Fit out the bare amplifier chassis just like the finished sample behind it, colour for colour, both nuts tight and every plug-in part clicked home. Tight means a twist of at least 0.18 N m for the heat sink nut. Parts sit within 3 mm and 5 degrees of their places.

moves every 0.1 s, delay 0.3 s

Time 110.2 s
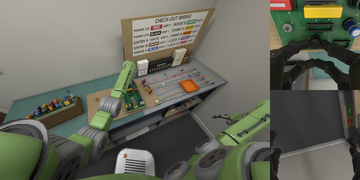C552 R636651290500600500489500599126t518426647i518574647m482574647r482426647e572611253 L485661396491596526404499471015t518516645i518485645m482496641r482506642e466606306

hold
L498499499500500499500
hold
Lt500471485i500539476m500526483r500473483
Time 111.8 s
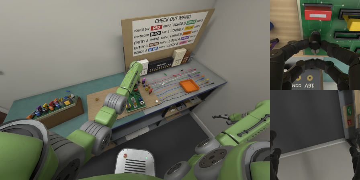C552 R636651290500600500489500599126t518426647i518574647m482574647r482426647e572612255 L493665398493596527405502469014t517515645i518484645m482496641r482505642e469605310

hold
hold
hold
L499501500t501476488i500534481m500523486r500477485
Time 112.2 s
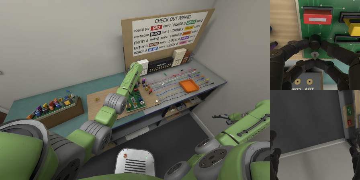C552 R636651290500600500489500599126t518426647i518574647m482574647r482426647e572612255 L493667397493596526405501469014t518515645i518485645m482496641r482505642e469606310

Lt500492497i500513496m500508496r500491496
L499501500500500501500t500501500i500500501m500500501r500500501
Li500499500m500499500r500501500
L498500499t500501500i500498500m500499500r500501500
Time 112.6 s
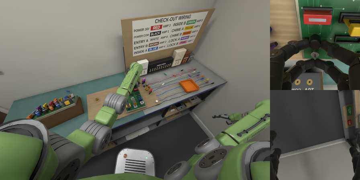C552 R636651290500600500489500599126t518426647i518574647m482574647r482426647e572611254 L493667397493596526405501469015t518516645i518485645m482495641r482506642e469605309

L498498499t500501499i500498499m500499499r500502499
L499489499t500505500i500495500m500492501r500508501
L499479499t500512500i500487500m500482503r500517502
L499474498t500517501i500482501m500476504r500523504
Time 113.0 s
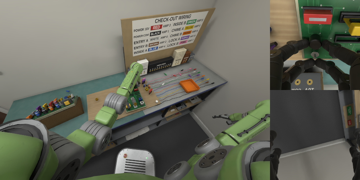C552 R636650290500600500489500599126t518426647i518574647m482574647r482426647e571611253 L492666397492596526405500469021t518518646i518482646m482493642r482508643e469605308

L499475498t500515501m500478503r500522503
L499475499t500508501m500485502
L499476499r500508500
L499485499m500496500
